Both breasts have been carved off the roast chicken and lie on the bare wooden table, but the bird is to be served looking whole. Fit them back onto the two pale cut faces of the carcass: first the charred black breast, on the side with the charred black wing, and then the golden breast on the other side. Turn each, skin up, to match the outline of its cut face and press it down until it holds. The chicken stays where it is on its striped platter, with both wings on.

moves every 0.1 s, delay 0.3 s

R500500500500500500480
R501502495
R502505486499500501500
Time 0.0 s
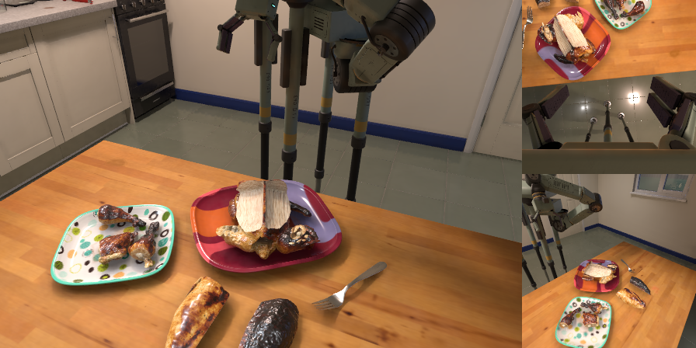C533 R489570480477591465414498550120e567547447

R503510473499499502500
R504515461499499502500e524520491
R505518454498499502500e537513497
R507518452497498502500e536515498
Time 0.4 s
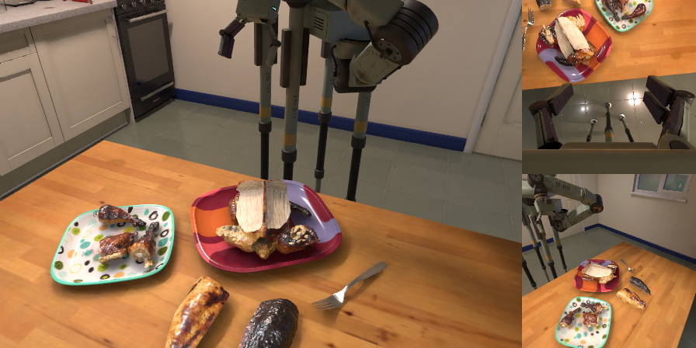C533 R489573474476590464413497550102e570552445

R507518451497498503500e529523495
R506520449498499503500e526528494
R506520449498499503500e524528495
R506519451497498503500e521526497
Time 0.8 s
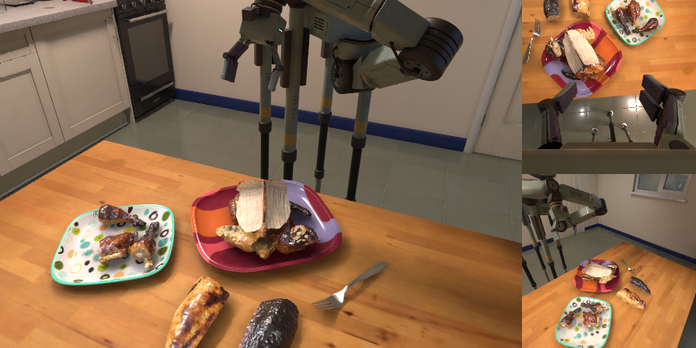C533 R492580456475589461412496548100e581557443

R506519450497498503500e519523499
R506518450497499503500
R506518449497499503500
R506519449497498503500
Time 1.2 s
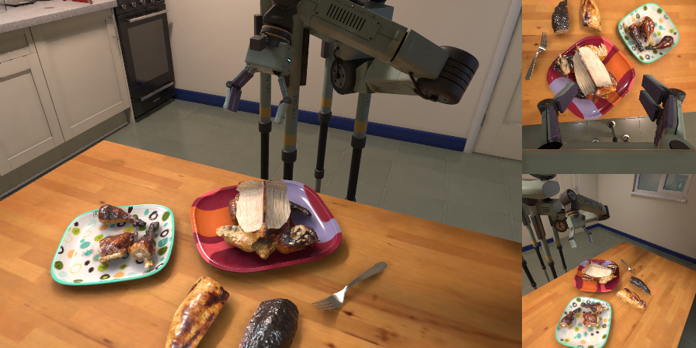C533 R494590431472586458412494546100e594572441

R506519450497498503500
R506519451497499503500
R506519450497499503500e507515501
R506520450497498502500e504515500
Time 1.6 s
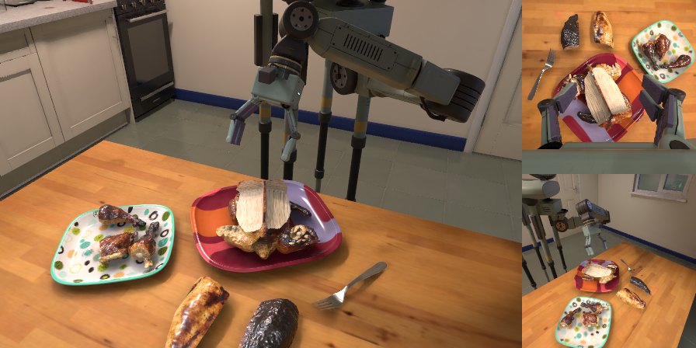C533 R497598408469583454411492545100e599582441

R506521451497498503500e501518499
R505522451497499503500e500517499
R506523451497499503500
R506524451497498503500
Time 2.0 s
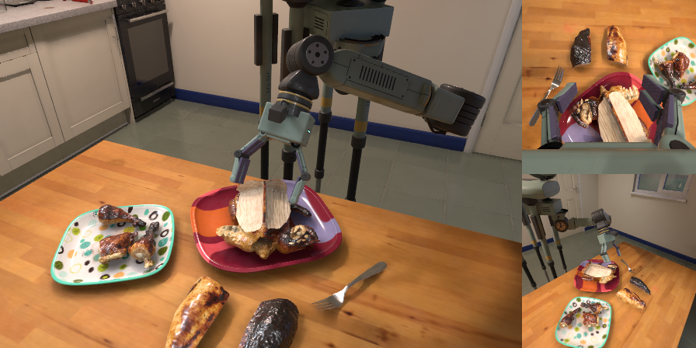C533 R500607387467581451410490543100e601590441

R505523454497498503500
R504523458497499502500
R504521464497499502500
R504518470498499502500
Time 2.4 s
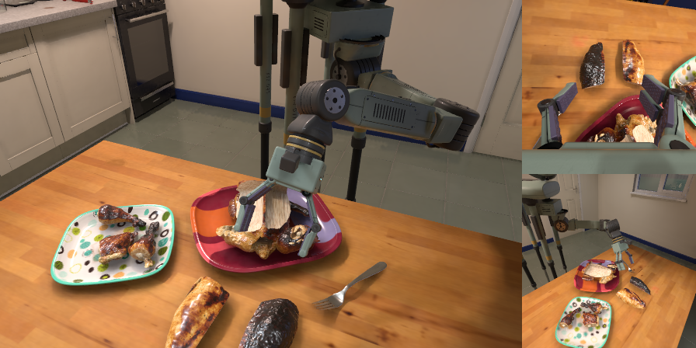C533 R502616368466578448410488542100e600596440

R502512479
R500508486498499501500
R500504493
hold
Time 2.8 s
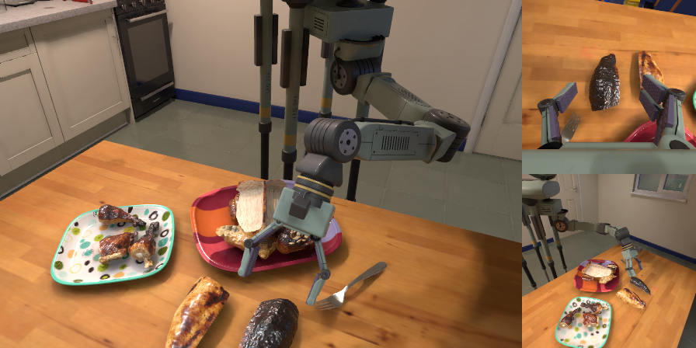C533 R504626352464576446410487541100e595602439

hold
hold
R500500499
hold
hold
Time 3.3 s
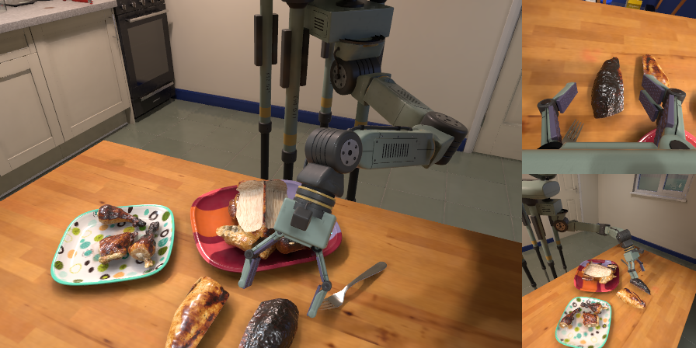C533 R504627350464575444410487541100e595603439

hold
R499506500500500500492
R498515499e499505500
R496526498e498508500
R496532497500499500500e497514501
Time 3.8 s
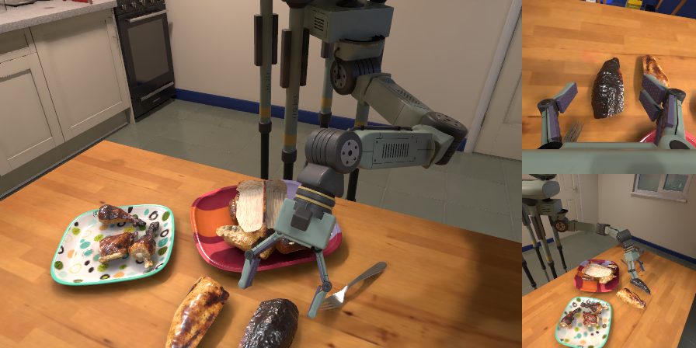C533 R504627350464575444410487541100e595604439

R497528497
R498520498
R499513499
R499508499
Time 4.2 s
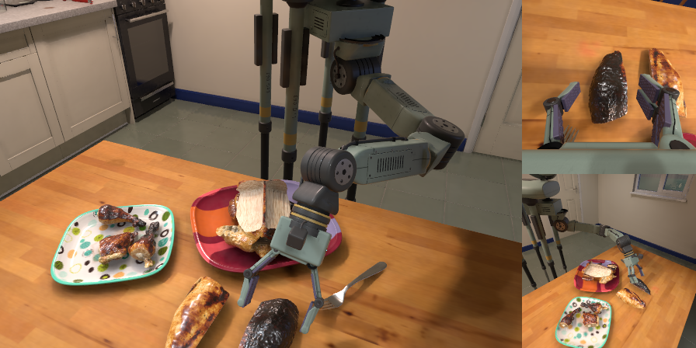C533 R502638349465575444409487540092e594609439

R500504499
R500501500
hold
hold
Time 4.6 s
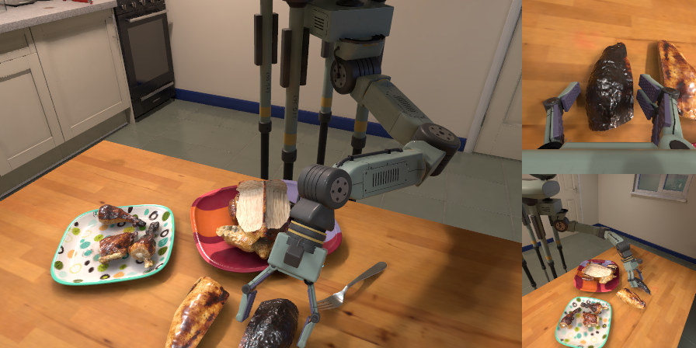C533 R502643349465575444409487540092e593611439

R500501500501500500460
R500501500501500500460
R500501500500500501460
R499502500500500501460
R498503500501500501460
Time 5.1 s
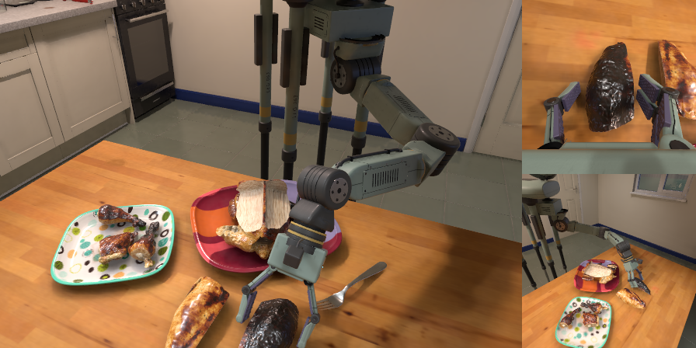C533 R502643349465575444409487540087e593611439

R498503500501500500460
R498503501501500500490
R499503501500501501490
R499503500500501501490
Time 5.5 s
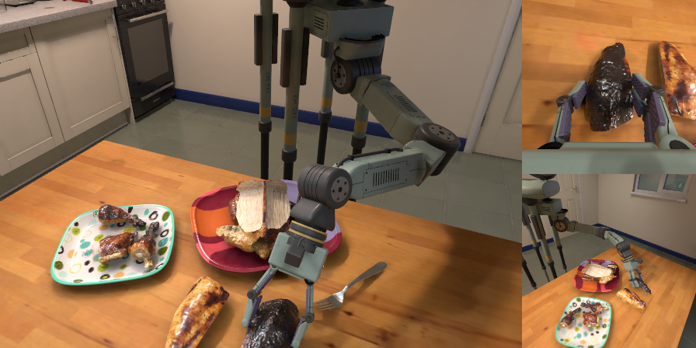C533 R502643348465575444409487539070e593611439

R499503500501500500490
R499503500501500500490
hold
hold
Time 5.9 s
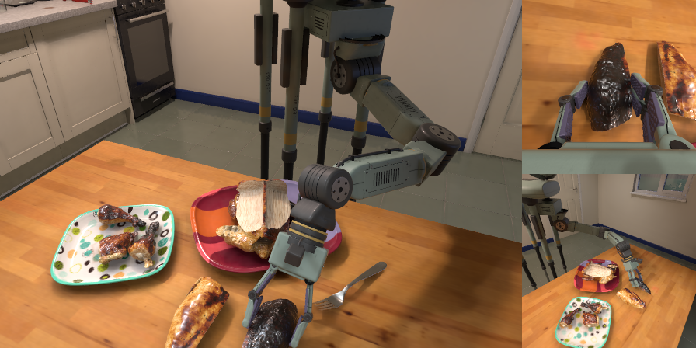C533 R502643349465575444409487540067e593611439

R499500501
R499496502501500501500
R499487503501499502500
R500477504500498502500
R501469508500498503500
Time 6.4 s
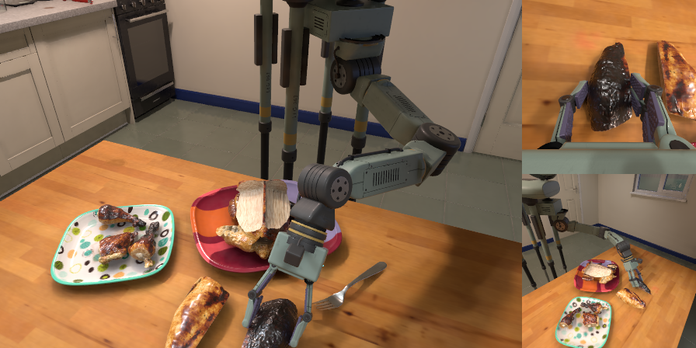C533 R502643349464575445409486540067e593611439

R501466513500497504500
R502464521501496507500e515490504
R503465530502495509500e519492506
R504470539502493510500
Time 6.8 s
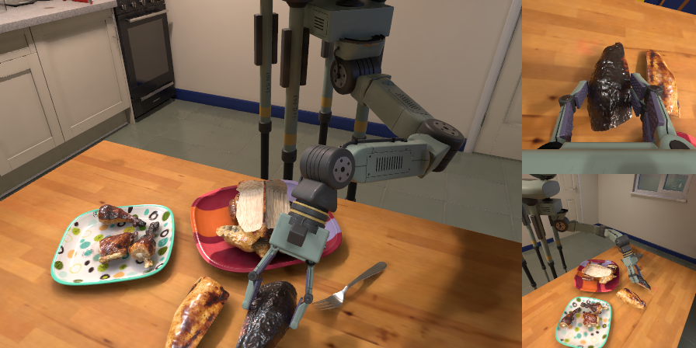C533 R502632352463574444409482537067e595608439

R504480545502493510500
R504488549502493511500
R505495551502492512500
R504498550502492512500
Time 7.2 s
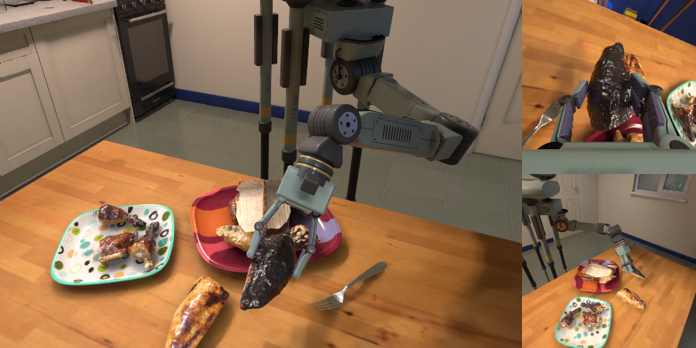C533 R504618369458569441409468527067e605607443

R504499552503493512500
R504500552503493511500
R504502551502493511500
R503505547502493510500
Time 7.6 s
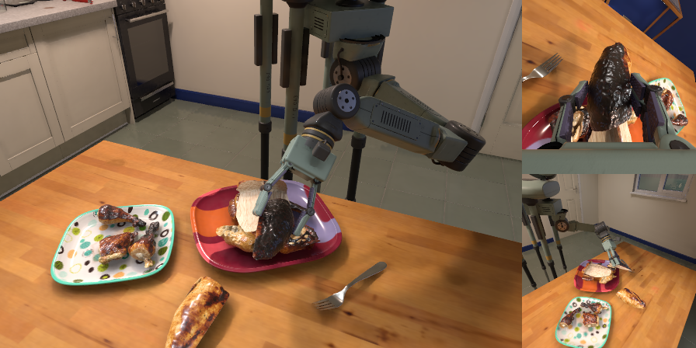C533 R506616391453563438414451515067e614616450

R502508542502494508500
R500512533502496506500
R499514524
R499512514501500501500
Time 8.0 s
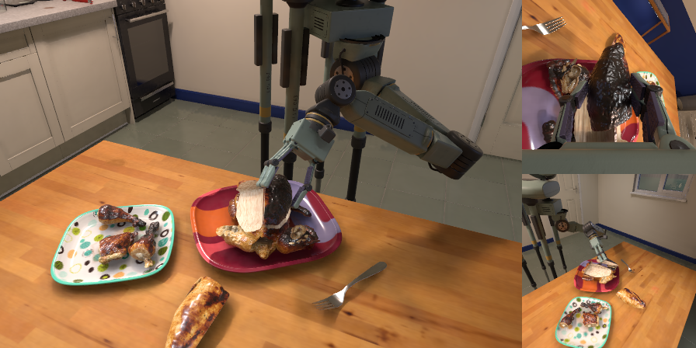C533 R508618412451557434421438505067e617626456

R499509508500500501500
hold
R500501501
hold
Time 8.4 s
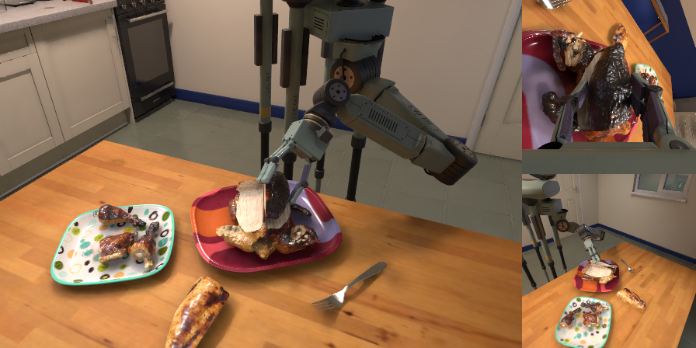C533 R507623419450556434423436504067e618631459

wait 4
R500500500
R501502500
R501503499
R501502499
R501503500
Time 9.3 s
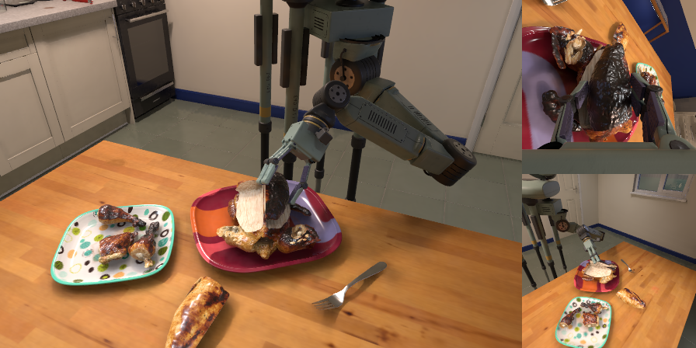C533 R507624419450556434423436504067e618632460

R501504500
R500504500
R500504500
R500504501
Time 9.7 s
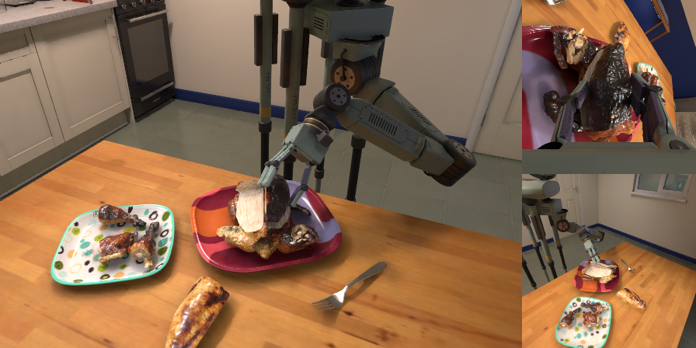C533 R508625419450556434423436503067e619633461

R500504501
R500504501
R499499500
hold
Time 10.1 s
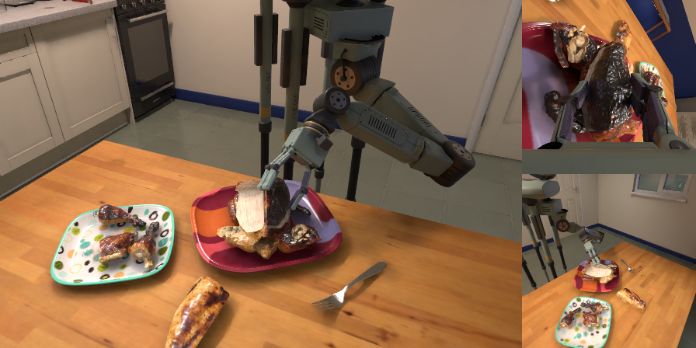C533 R508627419450556434424436504067e619634462

hold
hold
hold
hold
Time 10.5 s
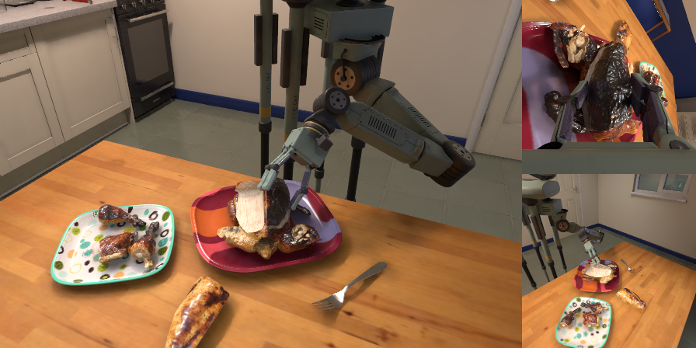C533 R508627419450556434423436503067e619634461

R500500500499500500523
hold
hold
hold
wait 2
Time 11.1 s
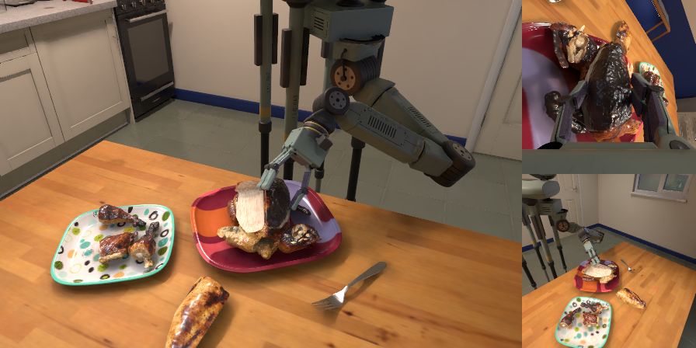C533 R508627419450556433423436504076e619634461

hold
hold
hold
R503496499501500498500
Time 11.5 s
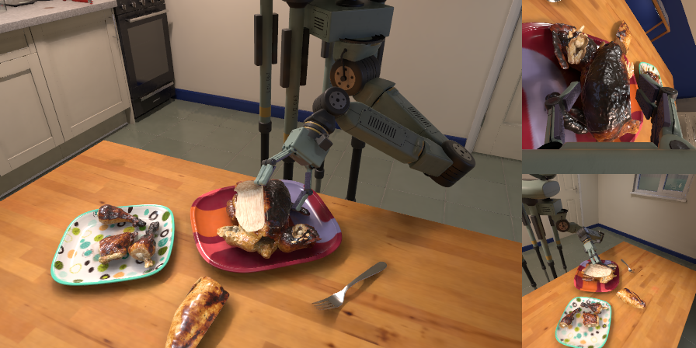C533 R508627419450555433423436504090e619634461

R506492497501499496500
R509491494501499492500
R512493492502499488500
R514494492502498487500
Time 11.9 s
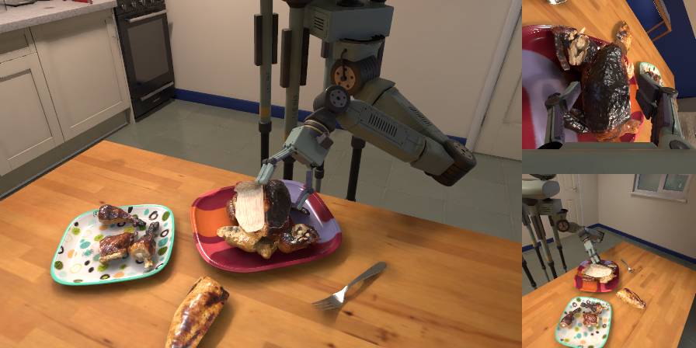C533 R509625419452557434421438503090e619631460

R514494493502498487500
R512495494502499488500
R512496493502499489500
R510498494502499491500
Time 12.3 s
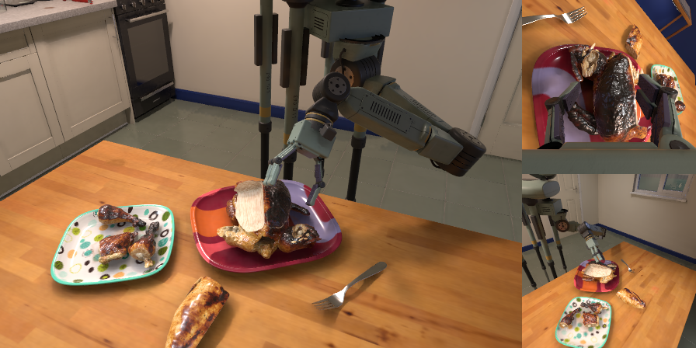C533 R515622415465567434411454500090e618619454

R508500496501499493500
R504504498500499496500
R501508499
R500509499
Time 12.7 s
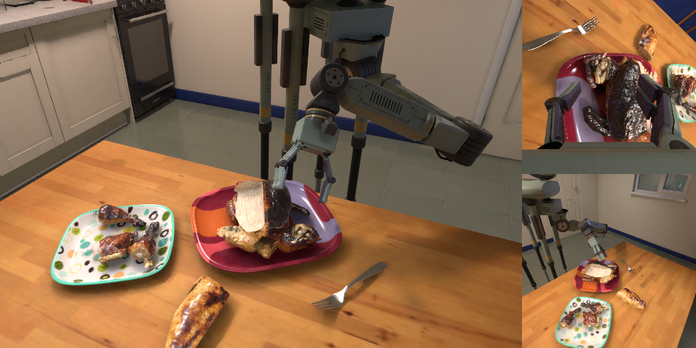C533 R519621413476573436406466498090e618611451

R500508500
R500507500
R499510500501500499500
R499512500
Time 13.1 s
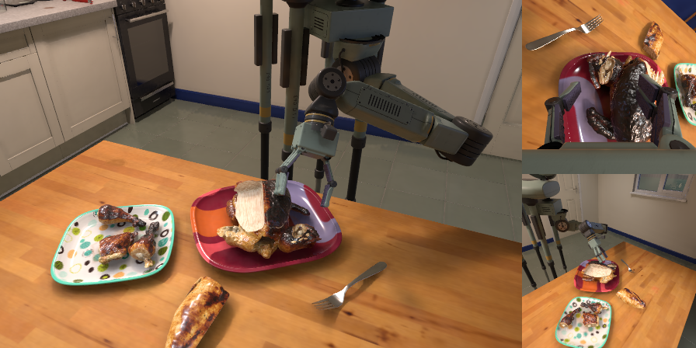C533 R519624413477573435406467497091e618613452

R499514500
hold
hold
hold
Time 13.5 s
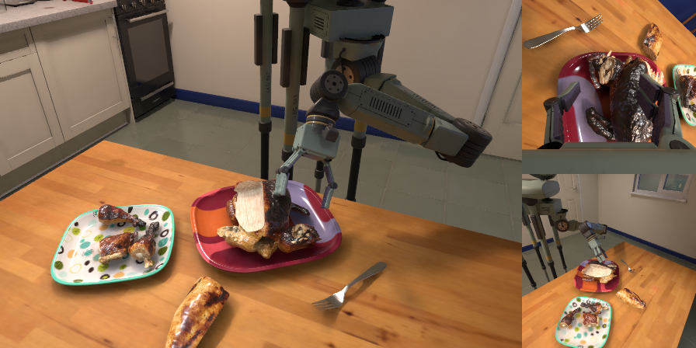C533 R520625413475572435407465497092e619615453

R499508500
R499504500
R499500500
R499494500500501495500
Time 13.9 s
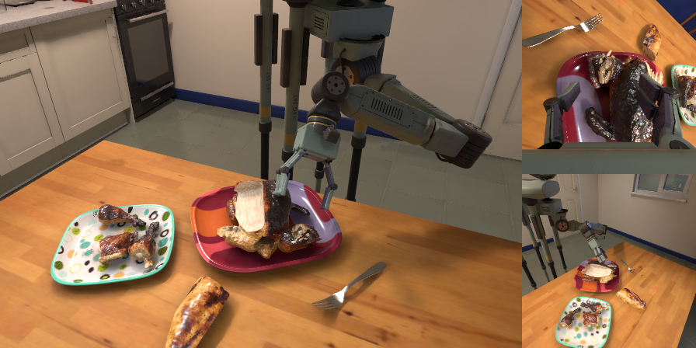C533 R520625413474572435407464497092e619615453

R497482498499502496500
R495471494498503498500
R487469484496505498500
R477472474494507497500
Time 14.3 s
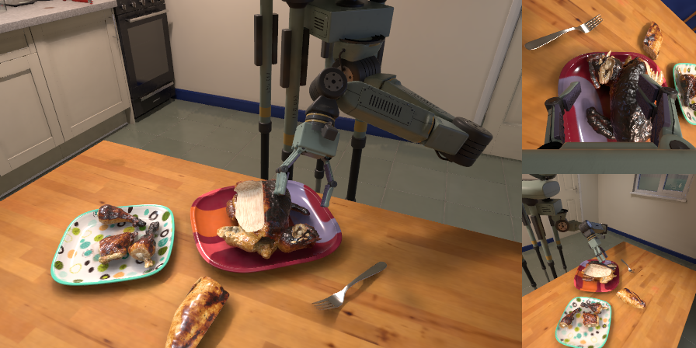C533 R519621412476573436405468499090e617611451

R471481467494508497500
R467490463494508498500
R467498462493508498500
R465503461493508498500
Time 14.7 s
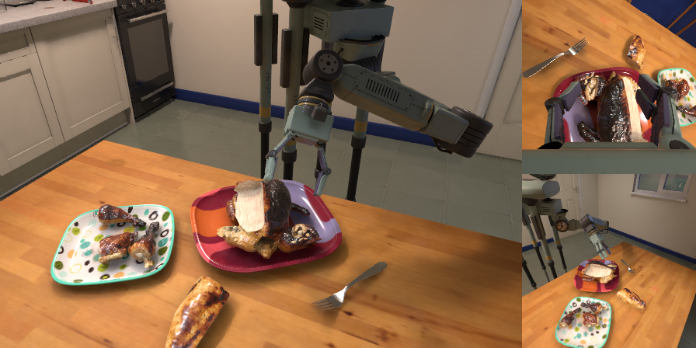C533 R510609402473569433404472510090e610602445

R466506461493508498500
R467509462493508498500
R467513462494508499500
R468515464494508499500
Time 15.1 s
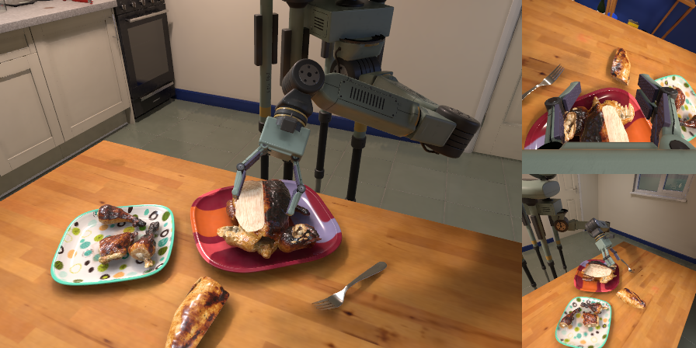C533 R497609387468565431405477521090e602601441

R471519467494507499500
R475520471494506499500
R481519478495505499500
R486518484496504499500
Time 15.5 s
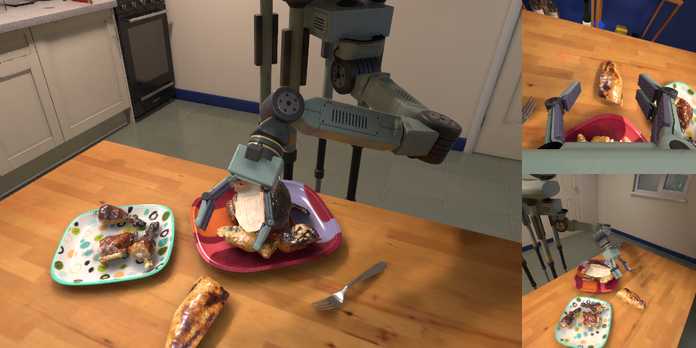C533 R481616369462560430408483535090e588603437

R490515489
R495509494499502500500
R498505498
hold
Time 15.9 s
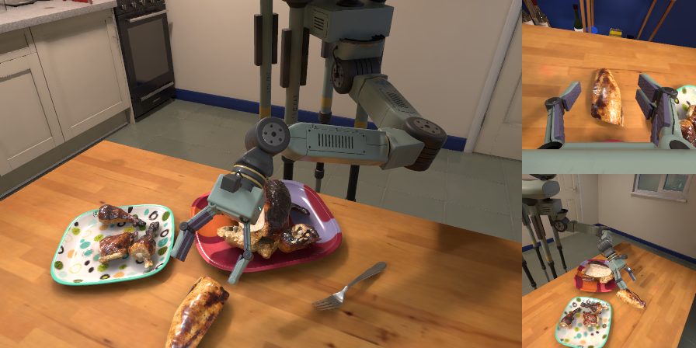C533 R474623361459557429410486541090e582606436

R500501500
hold
hold
hold
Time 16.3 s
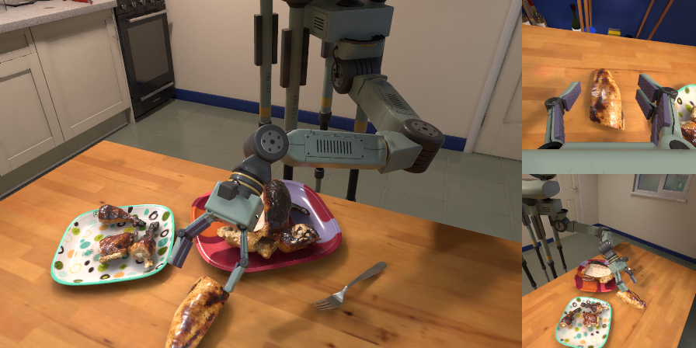C533 R473624361458557429411486543090e582607436

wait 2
R498506497500500500503
R496514494
R494523491
R494529488500501500500
R494525490
R496519493
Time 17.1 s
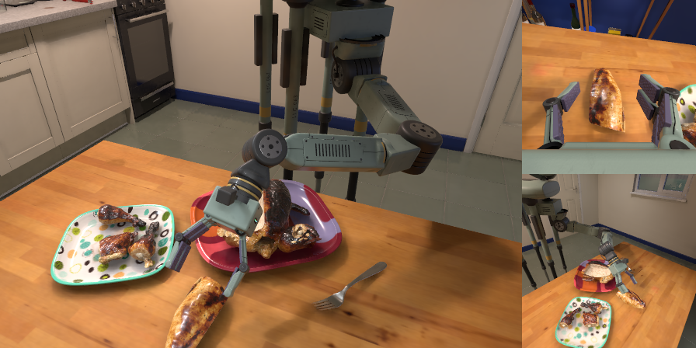C533 R472629359458557429411486543093e580610436

R497512496
R499508497
hold
R500501500
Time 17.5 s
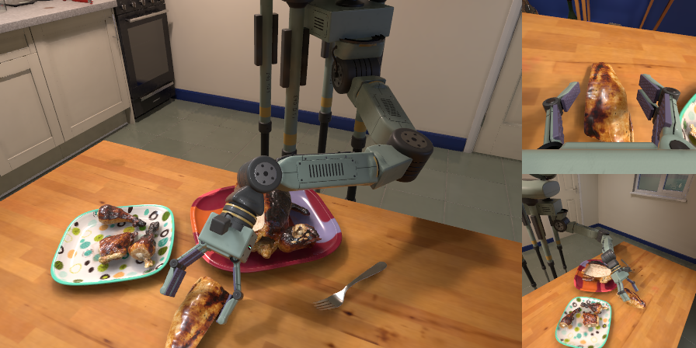C533 R470639355457557430411487543093e577614436

hold
hold
R500500500500500500460
R500500500500500500460
R500500500500500500460
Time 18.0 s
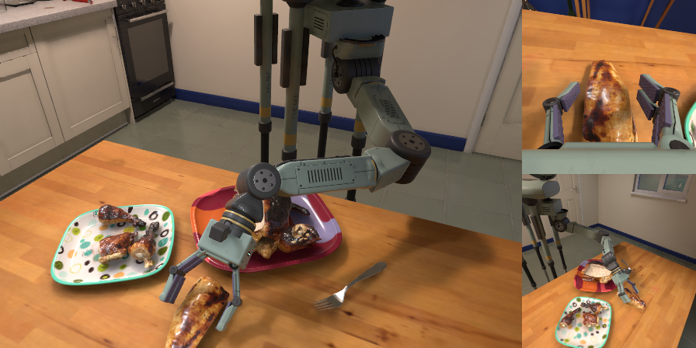C533 R470640354457557430411487543093e577614436

R500500500500500500460
R500500500500500500460
R500500500500500500460
R500500500500500500490
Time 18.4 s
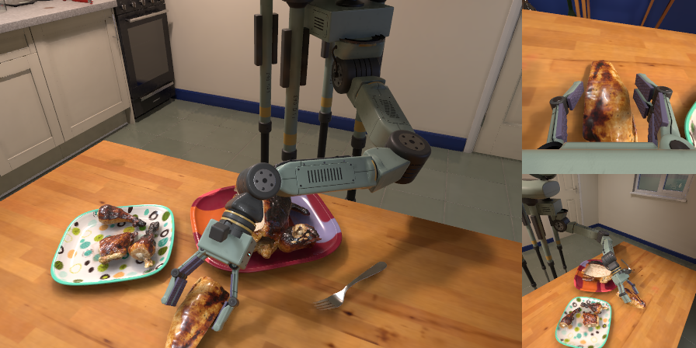C533 R470640354457557430411487543074e577614436

R500500500500500500490
R500500500500500500490
R500500500500500500490
R500500500500500500490
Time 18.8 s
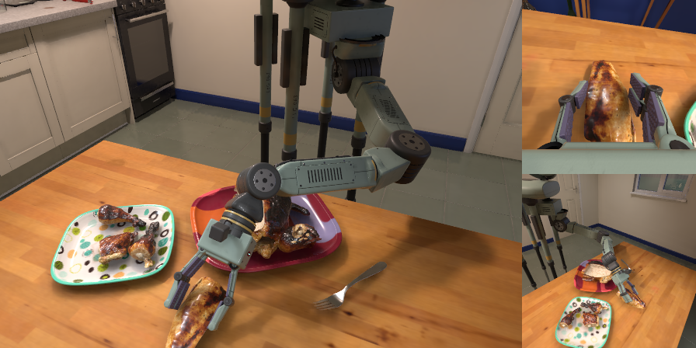C533 R470640354457557430411486543066e577614436

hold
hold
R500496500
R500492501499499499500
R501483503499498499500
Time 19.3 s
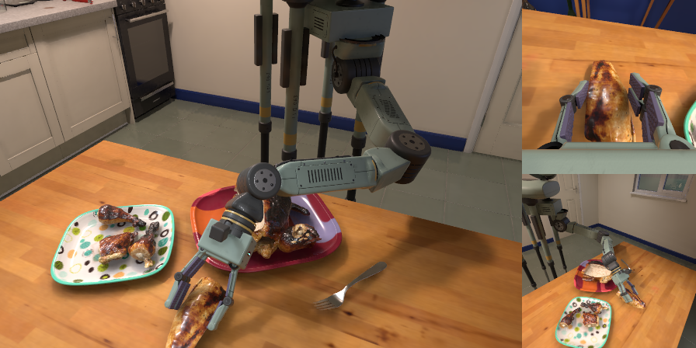C533 R470640354457557430411486543065e577614436

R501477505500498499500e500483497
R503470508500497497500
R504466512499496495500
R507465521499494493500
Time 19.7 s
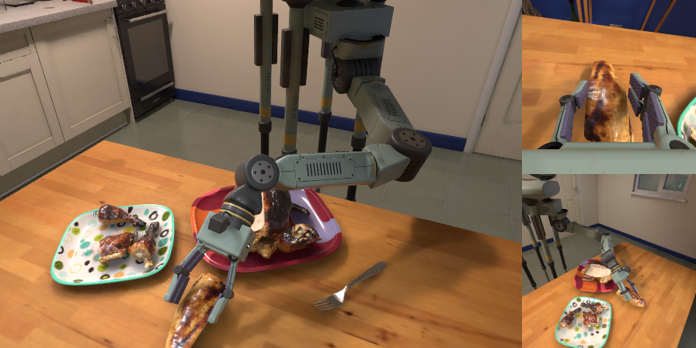C533 R470634356459557428410488542066e577610435

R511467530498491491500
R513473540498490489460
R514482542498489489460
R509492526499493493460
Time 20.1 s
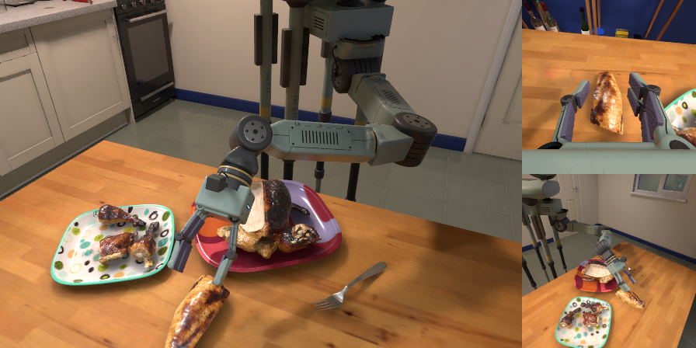C533 R473618365472558424406498533057e577599434

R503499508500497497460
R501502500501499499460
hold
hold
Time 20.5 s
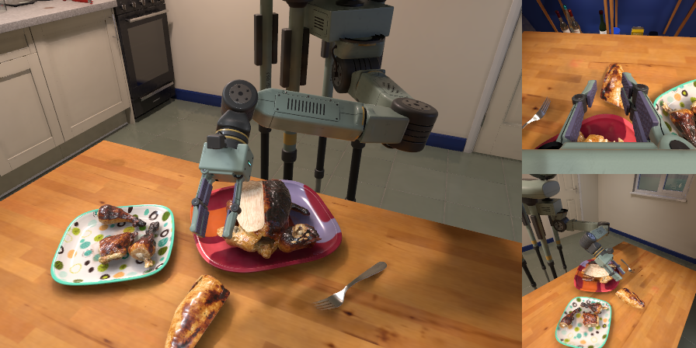C533 R477613376485559420403508524032e575593434

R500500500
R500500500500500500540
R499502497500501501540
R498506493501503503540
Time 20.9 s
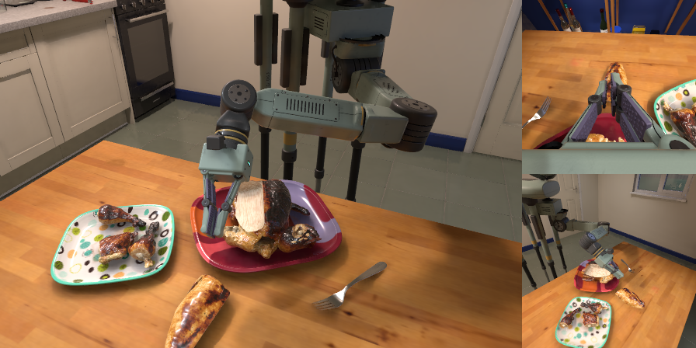C533 R477614376486559421403508524001e575593434

R496511486502506506540
R495516478502509509540
R494517476502510510540
R494516477502510510540
